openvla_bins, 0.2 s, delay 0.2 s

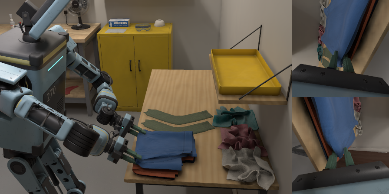R -38 278 1382, 88 46 12, 46 -77 -44, 23. L -17 187 1565, 88 46 12, -46 77 44, 17. Base. Camera 1717, -4 -89 -45

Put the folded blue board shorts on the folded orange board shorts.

128 124 126 128 128 129 93 128 124 126 128 128 127 94 128 128 128
